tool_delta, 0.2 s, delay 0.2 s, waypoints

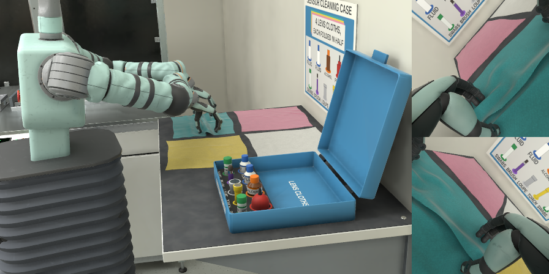R -30 577 1663, 2 100 0, 100 -2 9, 44, tips 13 11 105, 18 67 105, 3 68 105. L -46 578 1853, 2 100 0, -100 2 -9, 44, tips 13 -11 105, 18 -67 105, 3 -67 105. Base. Camera 591, -2 34 94, 100 7 0

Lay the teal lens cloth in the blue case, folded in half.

R500497494498500500498t500502500i500497500m500497500 L500502494502500500497t500497500i500503500m500503500 B500501500
